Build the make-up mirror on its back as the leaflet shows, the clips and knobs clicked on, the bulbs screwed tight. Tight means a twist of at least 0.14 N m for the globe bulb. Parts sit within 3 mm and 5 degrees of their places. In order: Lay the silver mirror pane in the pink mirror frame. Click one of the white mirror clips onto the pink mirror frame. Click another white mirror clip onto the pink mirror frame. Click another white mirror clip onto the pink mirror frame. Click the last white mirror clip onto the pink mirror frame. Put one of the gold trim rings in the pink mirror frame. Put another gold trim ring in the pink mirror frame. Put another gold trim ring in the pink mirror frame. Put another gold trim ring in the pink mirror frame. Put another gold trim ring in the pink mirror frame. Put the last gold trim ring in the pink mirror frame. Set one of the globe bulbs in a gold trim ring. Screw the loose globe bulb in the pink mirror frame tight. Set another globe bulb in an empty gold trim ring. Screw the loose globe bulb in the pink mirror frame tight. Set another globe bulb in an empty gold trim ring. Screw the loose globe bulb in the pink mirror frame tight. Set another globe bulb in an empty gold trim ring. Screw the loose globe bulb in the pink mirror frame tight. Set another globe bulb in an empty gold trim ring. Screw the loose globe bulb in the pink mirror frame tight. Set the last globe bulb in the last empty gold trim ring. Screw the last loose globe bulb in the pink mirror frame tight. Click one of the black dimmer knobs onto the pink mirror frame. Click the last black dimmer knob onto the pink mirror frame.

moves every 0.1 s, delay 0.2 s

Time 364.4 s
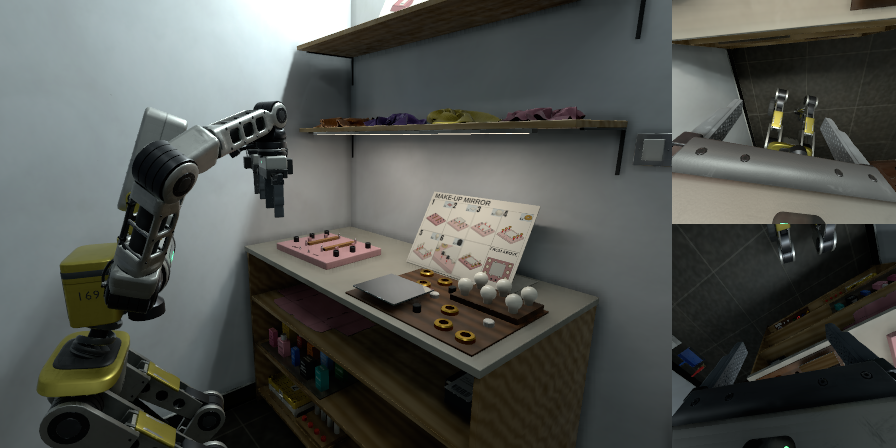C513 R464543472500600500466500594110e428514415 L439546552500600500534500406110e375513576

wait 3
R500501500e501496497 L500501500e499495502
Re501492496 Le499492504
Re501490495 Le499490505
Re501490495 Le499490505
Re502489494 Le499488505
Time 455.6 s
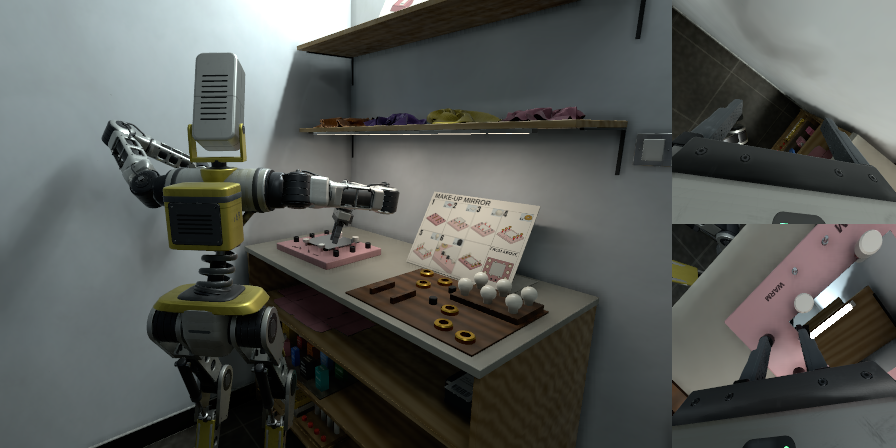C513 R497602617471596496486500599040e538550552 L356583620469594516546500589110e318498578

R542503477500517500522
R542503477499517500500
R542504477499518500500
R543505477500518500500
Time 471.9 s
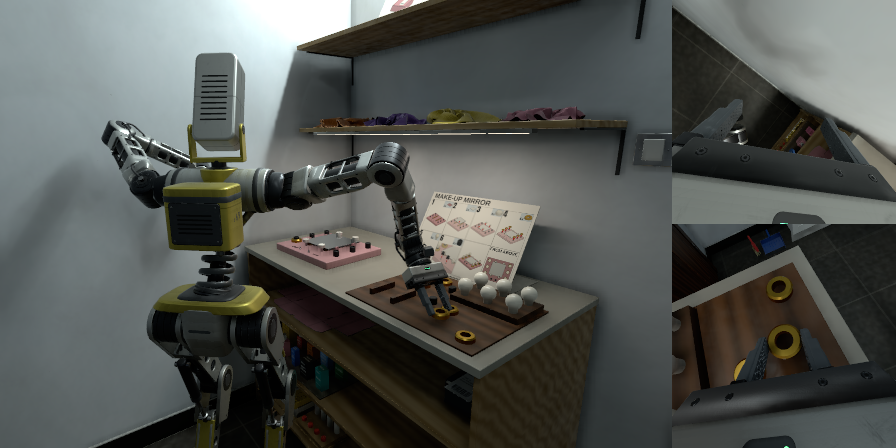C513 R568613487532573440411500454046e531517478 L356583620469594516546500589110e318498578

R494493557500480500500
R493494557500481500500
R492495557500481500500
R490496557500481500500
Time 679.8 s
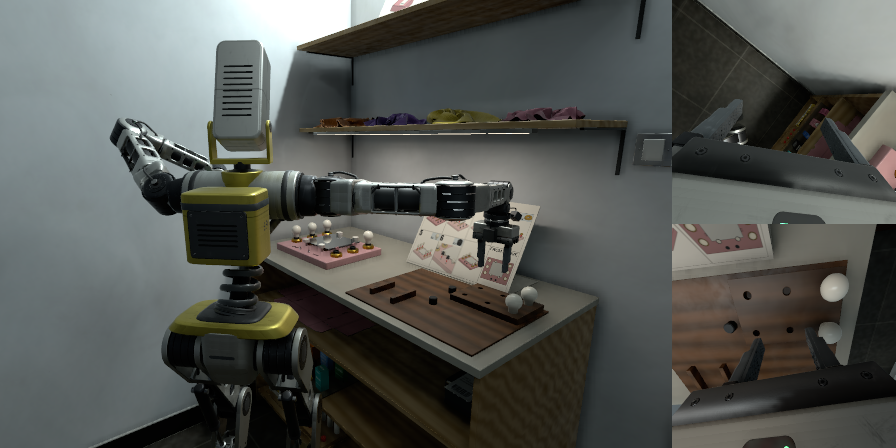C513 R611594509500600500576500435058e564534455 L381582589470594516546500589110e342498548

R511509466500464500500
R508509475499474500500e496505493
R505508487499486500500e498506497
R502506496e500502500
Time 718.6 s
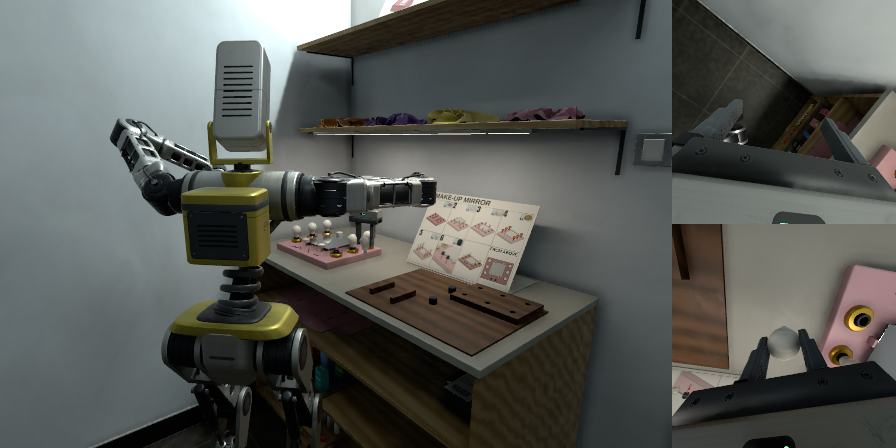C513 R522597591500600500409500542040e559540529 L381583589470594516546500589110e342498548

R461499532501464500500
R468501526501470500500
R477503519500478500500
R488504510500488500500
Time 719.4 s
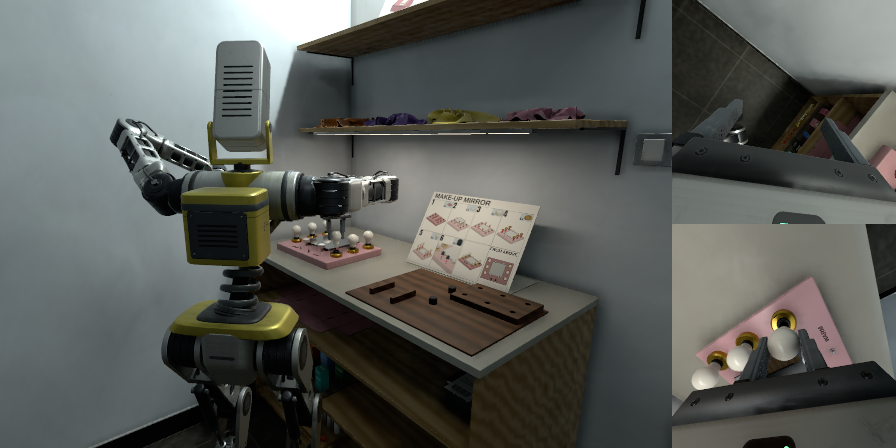C513 R498598610500600500406500466040e537541550 L381583589470594516546500589110e342498548

hold
R500500500
hold
R500502500
R500504499
R500506499
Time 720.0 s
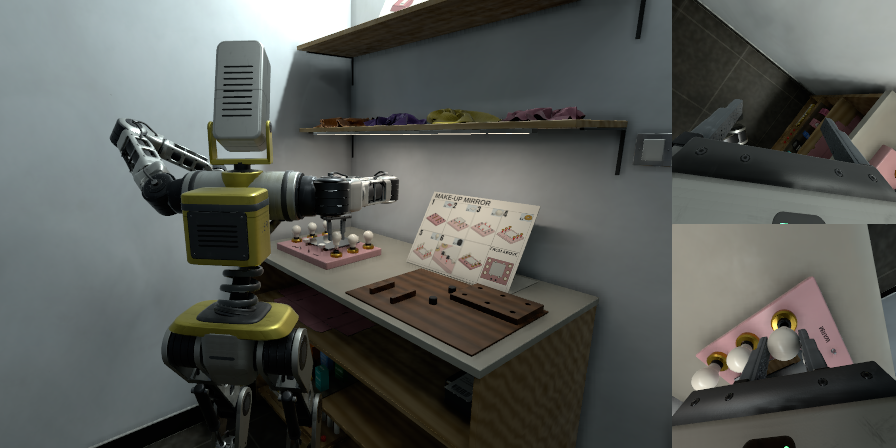C513 R498598610500600500406500466040e537541550 L381583589470594516546500589110e342498548

R500507500
R500507500
R500506500
R500504500
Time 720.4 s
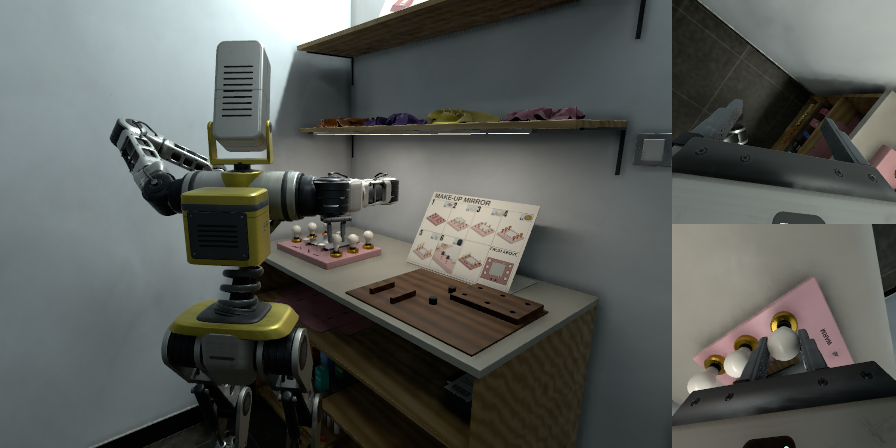C513 R498601610500600500406500466040e537542550 L381583589470594516546500589110e342498548

R500503500
hold
hold
R500501500500524500500
R500501500500549500500e501499499
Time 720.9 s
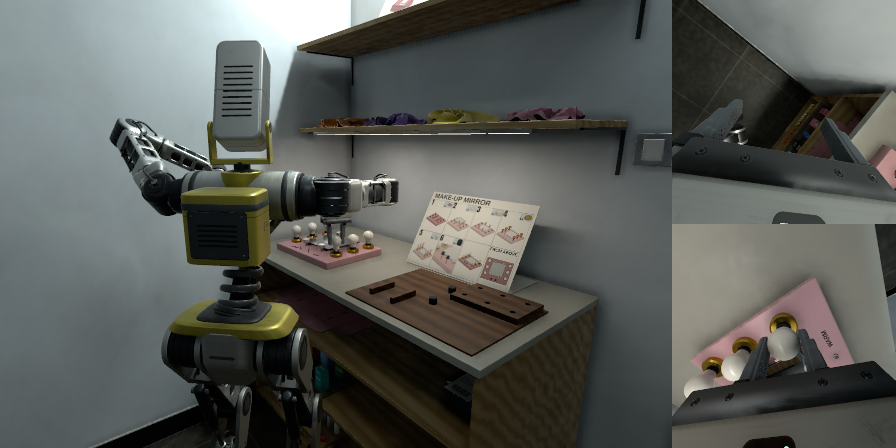C513 R498602610500600500406500466040e537543550 L381583589470594516546500589110e342498548

R500501500500559500500
R500501500500560500500
R500501501500560500500
R500501501500560500500
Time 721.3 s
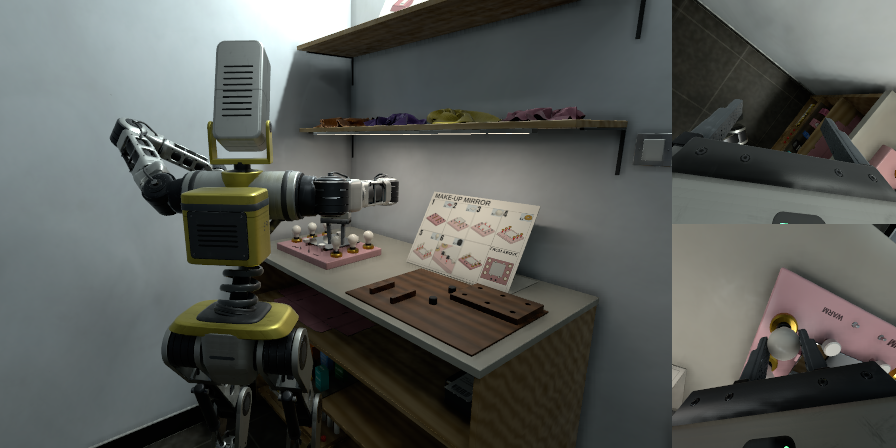C513 R498602610500600500406500533040e537543550 L381583589470594516546500589110e342498548

R500501501500560500500
R500501501500561499500
R500501501500561499500
R500501501500560500500
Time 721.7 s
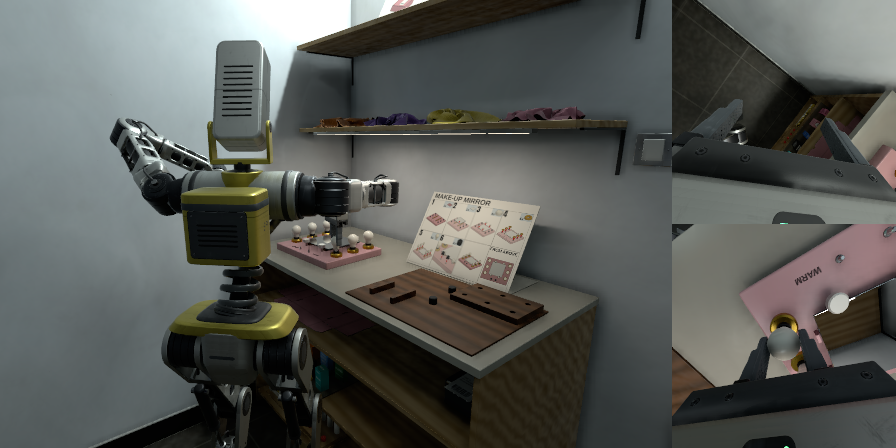C513 R498602610500600500467500594040e537544550 L381583589470594516546500589110e342498548

R500501501500560500500
R500501501500560500500
R500501501500560500500e500499500
R500501501500560500500
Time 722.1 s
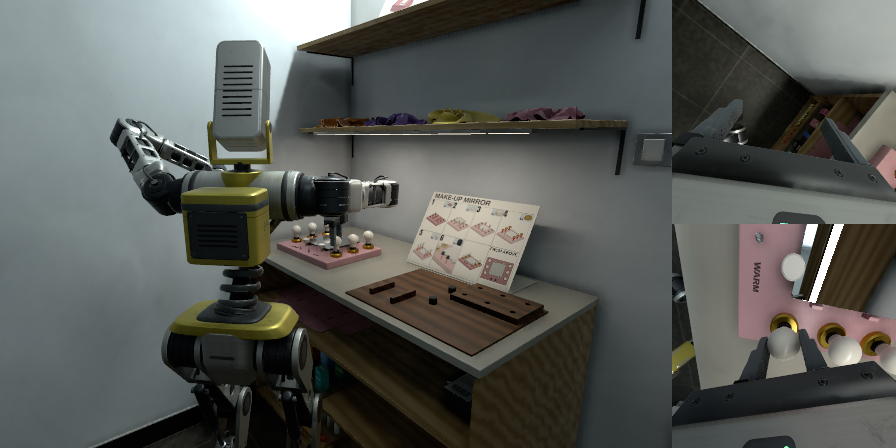C513 R498602610500600500554500584040e537545550 L381583589470594516546500589110e342498548

R500501501500560500500
R500501501500560500500
R500501501500560500500
R500501501500560500500
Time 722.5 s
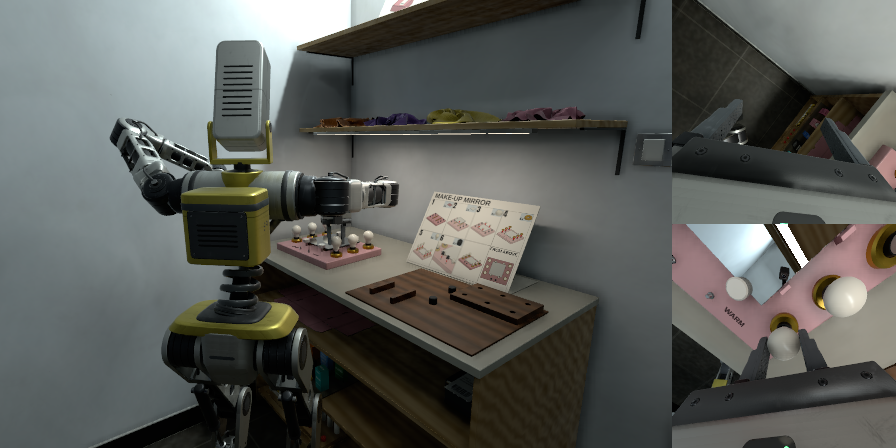C513 R498603610500600500599500511040e537545550 L381583589470594516546500589110e342498548

R501501501500560500500
R501501501500560500500
R501501501500561499500
R501501501500561499500
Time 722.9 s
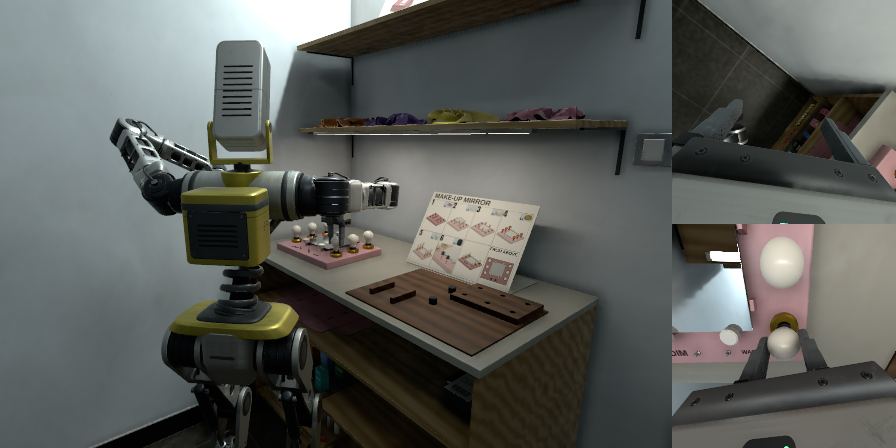C513 R498603610500600500571500429040e537546550 L381583589470594516546500589110e342498548

R501501501500560500500
R501501501500559500500
R501501501500558500500e500500500
R501501501500552500510
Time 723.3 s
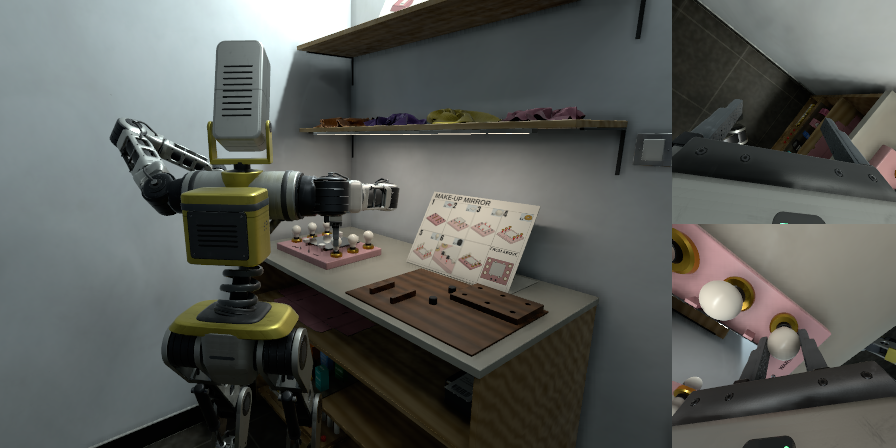C513 R498603610500600500488500401040e537547549 L381583589470594516546500589110e342498548

R501501501500532500508
R500501500499512500500
hold
hold
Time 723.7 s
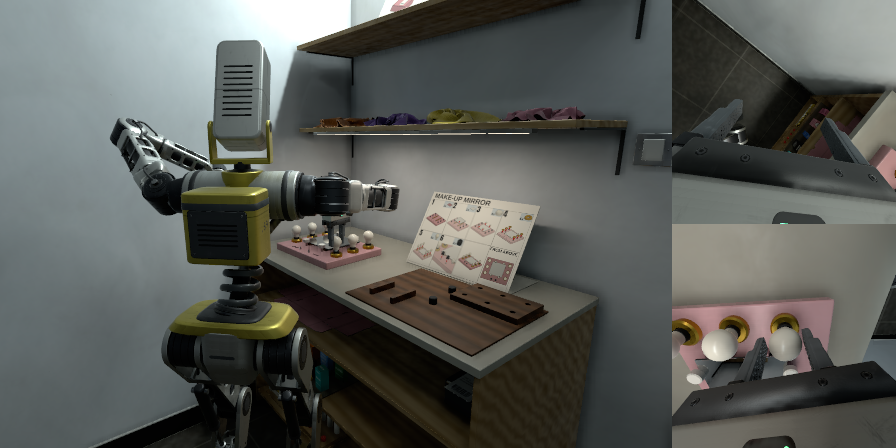C513 R498603610500600500434500425048e537547549 L381583589470594516546500589110e342498548

hold
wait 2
R500499500500475500500
R500499500500450500500
R500500500500441500500
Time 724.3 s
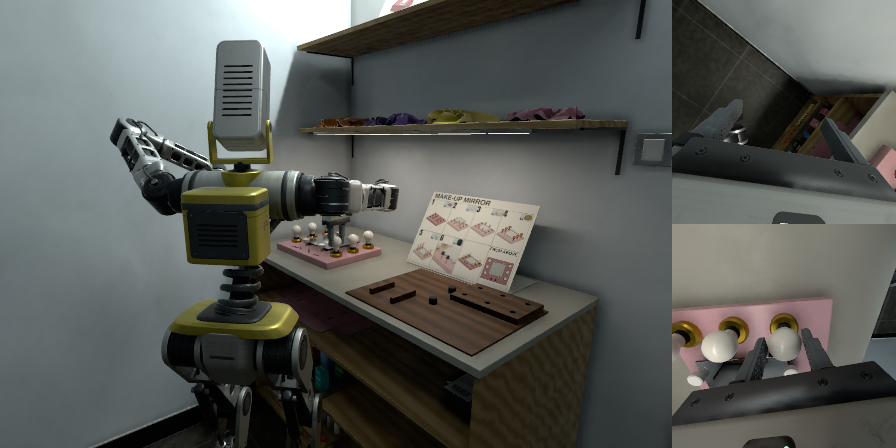C513 R498603610500600500437500423048e536547550 L381583589470594516546500589110e342498548

R500500500500440500500
R500500500500440500500
R500500500500440501500
R500500500500440501500
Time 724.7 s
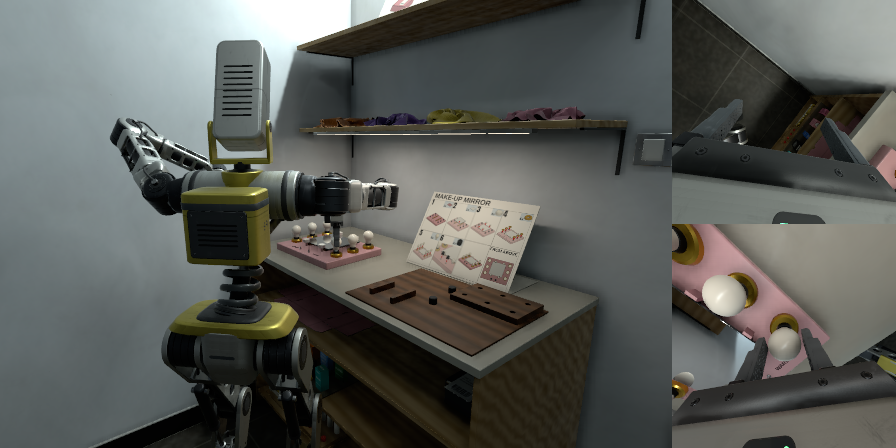C513 R498603610500600500519500402048e536546550 L381583589470594516546500589110e342498548

R500500500500440500500
R500500500500440500500
R499500500500440500500
R500500501501440501500
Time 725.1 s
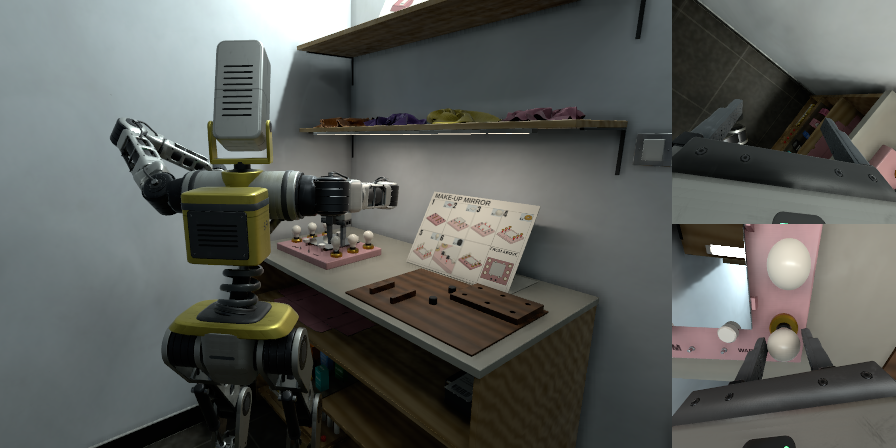C513 R498603610500600500589500454048e537546550 L381583589470594516546500589110e342498548

R500500500500439501500
R501500500500440500500
R500500500500440500500
R500500500500440500500
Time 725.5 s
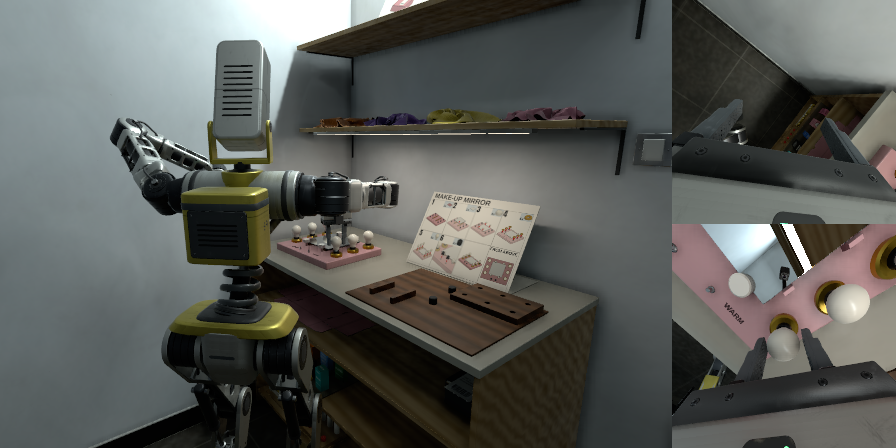C513 R498603610500600500591500541048e537545550 L381583589470594516546500589110e342498548

R500500500500440500500
R500500500500440500500
R499500500500440500500
R500500500500440501500
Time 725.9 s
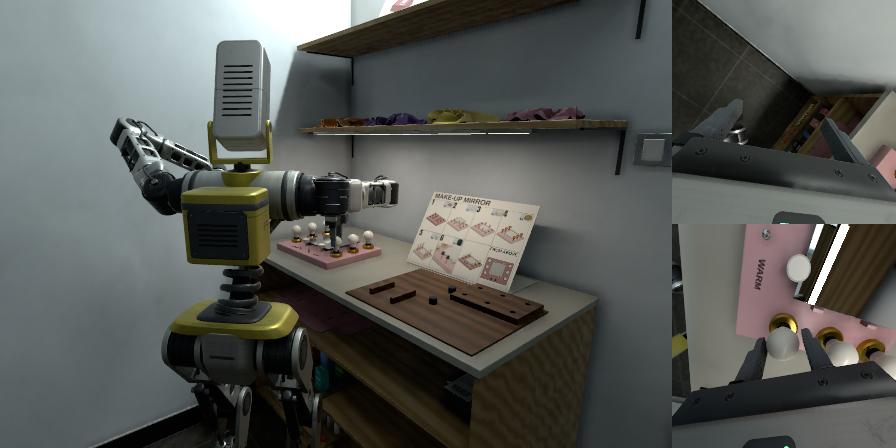C513 R498603610500600500525500597048e537544550 L381583589470594516546500589110e342498548

R500500500500440501500
R501500500500440500500
R500500500500440500500
R500500500500440500500
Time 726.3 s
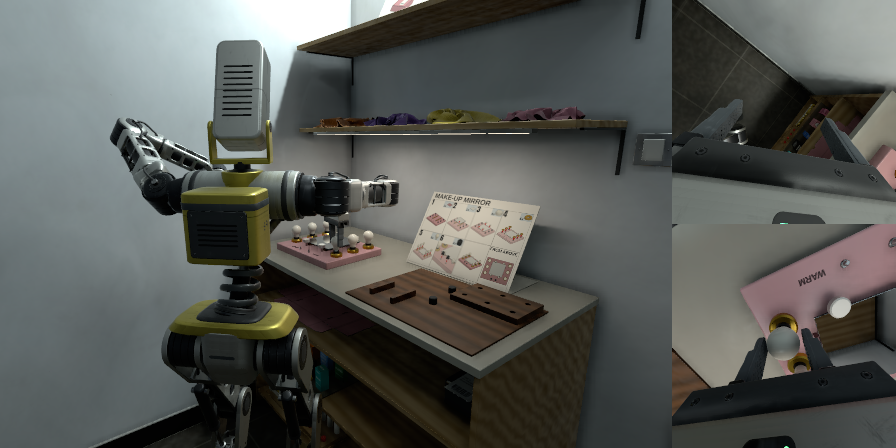C513 R498603610500600500440500580048e537544550 L381583589470594516546500589110e342498548

R500500500500440500500
R500500500500440500500
R500500500500444500500
R500500500500463500500
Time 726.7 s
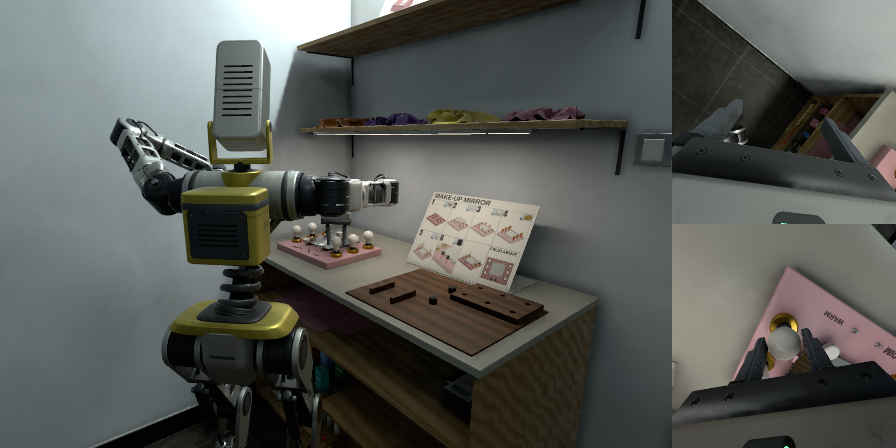C513 R498603610500600500400500503048e537543550 L381583589470594516546500589110e342498548

R500500500500483500496
hold
R500500500500499500496
hold
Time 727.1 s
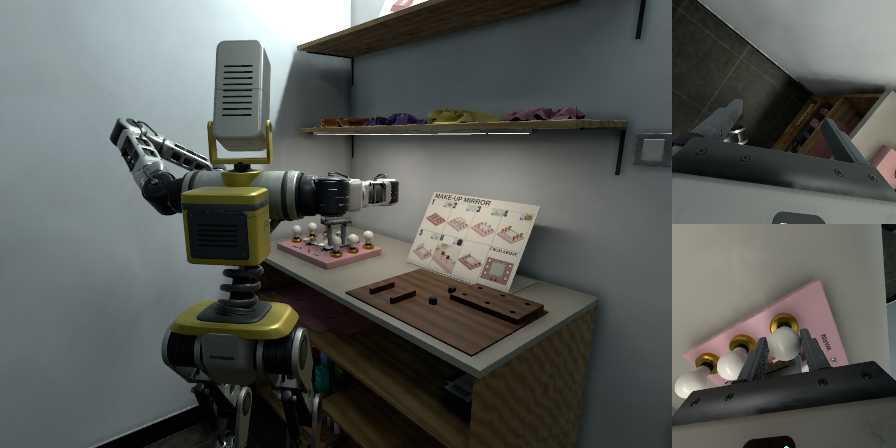C513 R498603610500600500409500458044e537543550 L381583589470594516546500589110e342498548

R500500501500501500496
hold
R501500501500500500496
hold
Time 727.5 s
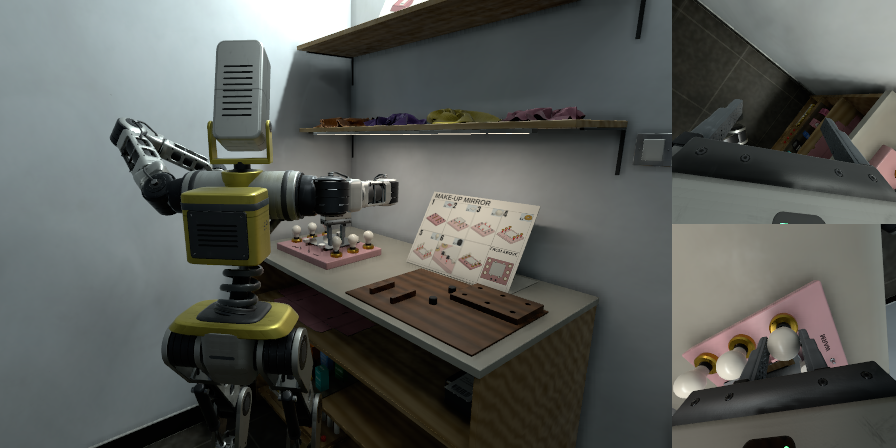C513 R498603610500600500409500458041e537543550 L381583589470594516546500589110e342498548

hold
R501500501500525500500
R500501501500550500500
R500501501500560500500e501498499
R500501501500561499500
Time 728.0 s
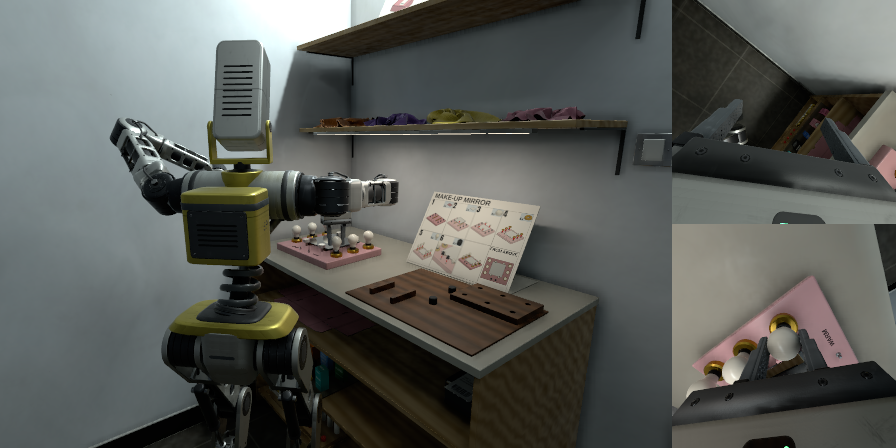C513 R498603610500600500402500481040e537543550 L381583589470594516546500589110e342498548

R500501500500561499500
R500501501500561500500
R500501501500561500500
R500501501500560499500
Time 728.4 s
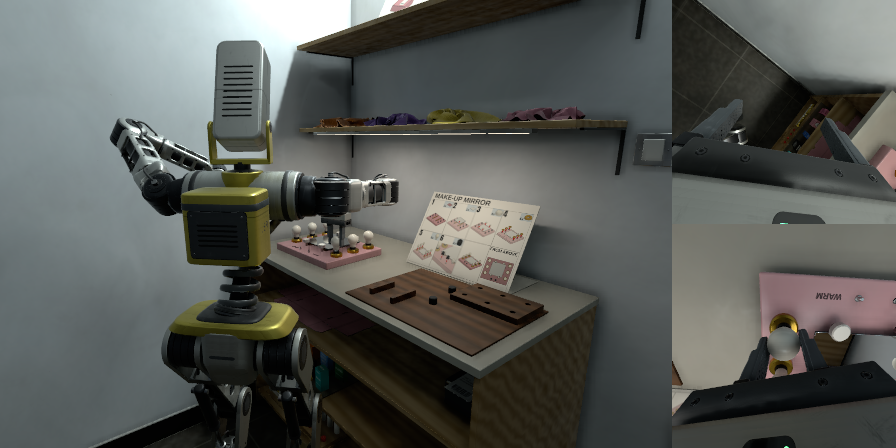C513 R498603610500600500424500565040e537543550 L381583589470594516546500589110e342498548

R500501501500560499500
R500501501500560500500
R500501501500560500500
R500501501500560500500
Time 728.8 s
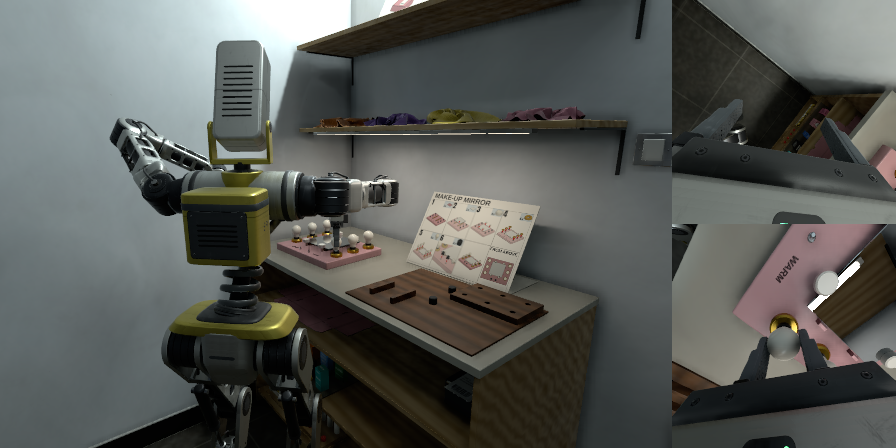C513 R498603610500600500504500600040e537544550 L381583589470594516546500589110e342498548

R500501501500561500500
R500501501500561500500
R500501501500560500500
R500501501500560500500
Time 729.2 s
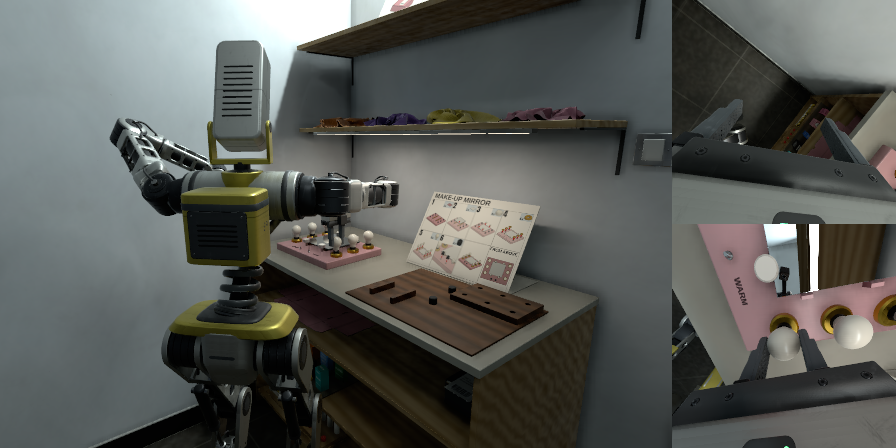C513 R498603610500600500581500559040e537545550 L381583589470594516546500589110e342498548

R500501501500560500500
R500501501500560500500
R500501501500560500500
R500501501500561500500e500499500
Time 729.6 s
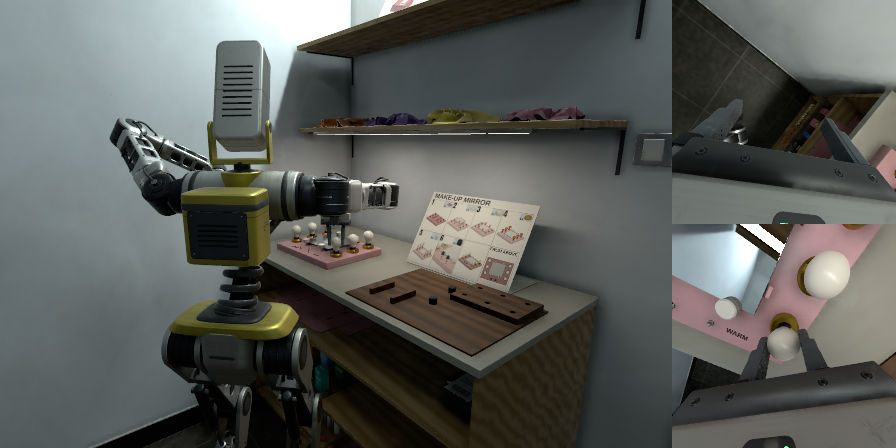C513 R498603610500600500597500474040e537546550 L381583589470594516546500589110e342498548

R501501501500561500500
R501501501500560500500
R501501501500560500500
R501501501500560500500
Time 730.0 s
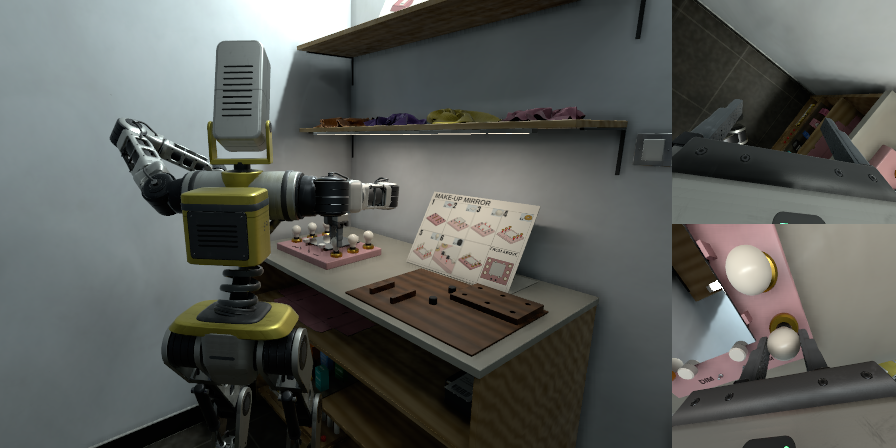C513 R498604610500600500540500408040e537546550 L381583589470594516546500589110e342498548

R501501501500560500500
R501501501500557500500
R501501501500538500500
R501501501500517500510
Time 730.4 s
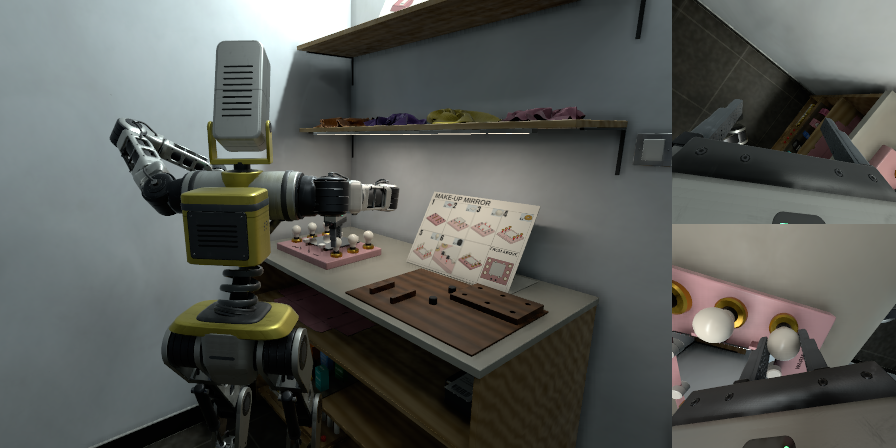C513 R498604610500600500454500411040e537547549 L381583589470594516546500589110e342498548

R501501501500505500508
hold
hold
hold
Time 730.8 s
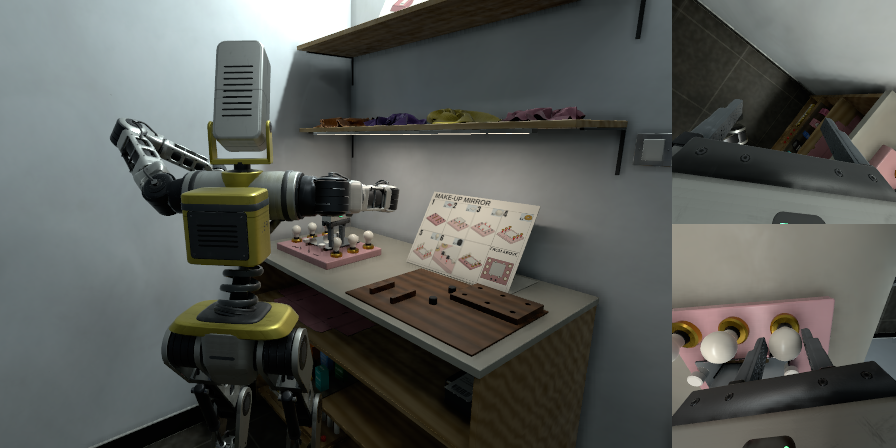C513 R498604611500600500433500426048e537548549 L381583589470594516546500589110e342498548

hold
R500499499500475500500
R500499499500450500500
R500499500500441500500
R500500501500440500500
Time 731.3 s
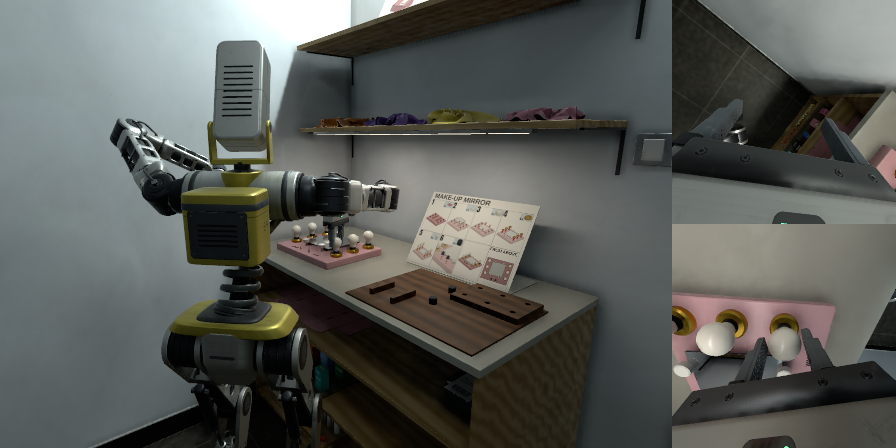C513 R498604610500600500445500417048e537548549 L381583589470594516546500589110e342498548

R500500501500440500500
R500500500500440500500
R499500500500440500500
R499500500500440500500
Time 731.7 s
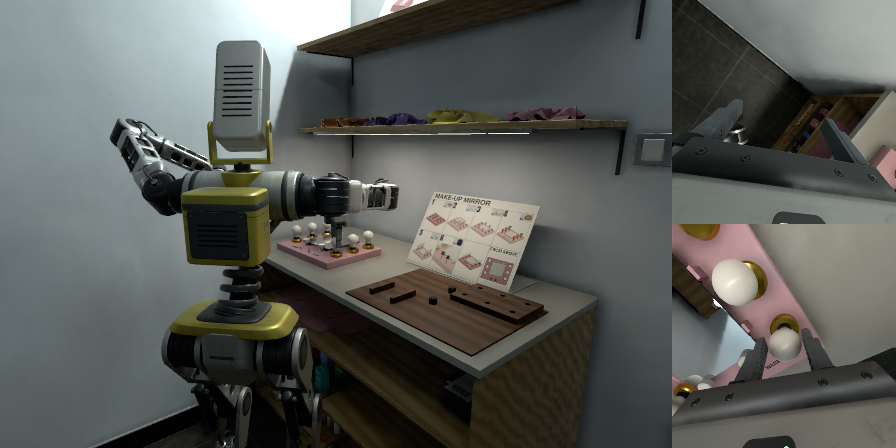C513 R498604611500600500540500409048e537547550 L381583589470594516546500589110e342498548

R500500500500440500500
R501500500500440500500
R500500500500440500500
R500500500500440501500
